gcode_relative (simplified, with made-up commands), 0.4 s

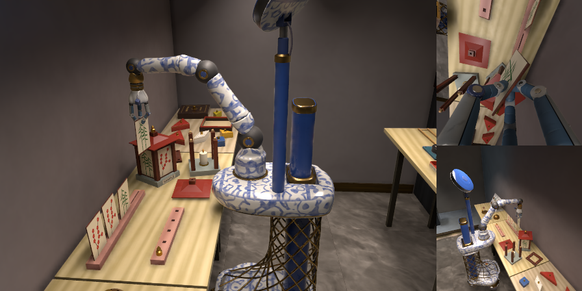R 567 -61 390, 1 1 -100, 97 -22 0, 0, tips 0 -9 145, 5 4 145, -5 5 145. Base. Camera 6 1474 920, 12 -91 -39, -99 -12 -3

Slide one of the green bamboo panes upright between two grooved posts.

G91 G1 X-48.9 Y-81.6 Z13.2 A-0.1 B-0.3 C-14.5 S36.3
